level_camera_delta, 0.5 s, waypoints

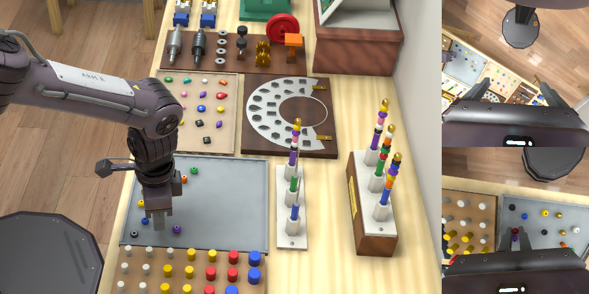R -99 887 727, 0 100 0, -16 0 99, 14. L -278 509 1105, 0 100 0, -42 0 91, 110. Base. Camera 922, 1 69 72, 100 -2 0

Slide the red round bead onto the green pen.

R653383548500494500497 L500500500 B500500500
